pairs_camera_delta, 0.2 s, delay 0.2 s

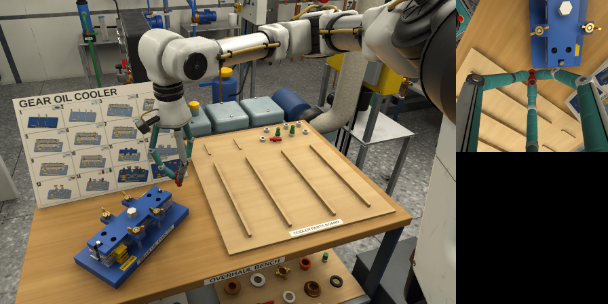R -118 54 768, 0 83 56, -45 -50 74, 9, tips 0 -11 199, 9 5 199, -9 5 200. Base. Camera 1483, 1 -83 -56

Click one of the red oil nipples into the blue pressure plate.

position x=-94 y=+52 z=-76 rotation rx=+0.2 ry=-0.2 rz=+0.2 grip=-9 thumb thumb_x=+0 thumb_y=+7 thumb_z=-2 index index_x=-10 index_y=-6 index_z=-4 middle middle_x=+12 middle_y=-5 middle_z=-5 | base forward=+0 left=+0 turn_left=+0.0
